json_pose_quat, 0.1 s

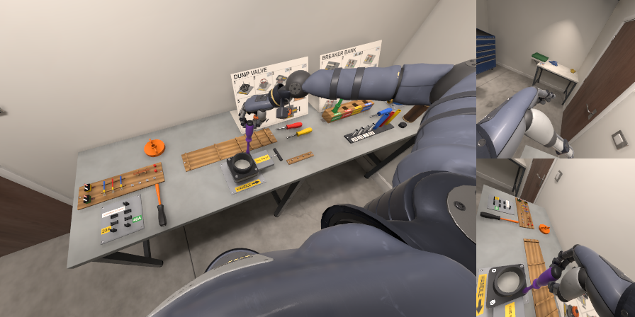R 524 -244 1123, 5 8 -100, 66 74 10, 19, tips 12 30 124, 24 66 126, 5 62 125, -11 43 56, -22 42 51. L 396 404 1463, 74 40 -54, 48 -88 0, 96, tips 15 12 123, 21 -106 124, 4 -106 125, -13 -107 122, -28 -104 102. Base. Head -22 57. Camera 112 -26 1614, 50 -21 -84, -38 -92 0
{"right": {"position": [0.524, -0.244, 1.123], "rotation": [0.009, 0.355, 0.934, 0.048], "gripper": 0.019, "thumb": [0.012, 0.030, 0.124], "index": [0.024, 0.066, 0.126], "middle": [0.005, 0.062, 0.125], "ring": [-0.011, 0.043, 0.056], "little": [-0.022, 0.042, 0.051]}, "left": {"position": [0.396, 0.404, 1.463], "rotation": [0.119, -0.850, -0.217, -0.465], "gripper": 0.096, "thumb": [0.015, 0.012, 0.123], "index": [0.021, -0.106, 0.124], "middle": [0.004, -0.106, 0.125], "ring": [-0.013, -0.107, 0.122], "little": [-0.028, -0.104, 0.102]}, "base": [0.000, 0.000, 0.000], "head": [-0.390, 1.000]}

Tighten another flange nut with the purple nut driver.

{"right": {"position": [0.524, -0.245, 1.117], "rotation": [0.006, 0.359, 0.932, 0.045], "gripper": 0.004, "thumb": [0.018, 0.053, 0.115], "index": [0.021, 0.050, 0.121], "middle": [0.006, 0.054, 0.121], "ring": [-0.010, 0.043, 0.057]}, "left": {"position": [0.398, 0.404, 1.463]}, "head": [-0.388, 0.998]}
